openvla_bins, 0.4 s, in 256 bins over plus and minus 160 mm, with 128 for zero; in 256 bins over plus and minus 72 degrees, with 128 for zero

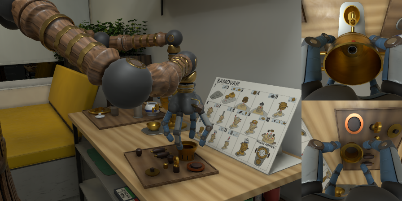R 130 143 1030, 4 97 22, -89 -7 46, 99, tips 0 -59 179, 59 0 179, 0 59 179, -59 0 179. L 121 -23 1399, 3 97 22, -95 -4 31, 142, tips 0 82 179, 79 1 179, 0 -80 179, -84 2 179. Base. Camera 451, -4 -98 -22

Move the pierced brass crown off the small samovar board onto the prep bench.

129 142 131 128 128 128 112 128 136 128 122 128 128 128 122 128 136 128 128 129 139 129 128 127 128 166 128 128 128 128 128 128 128 128 128 128 128 128 128 128 128
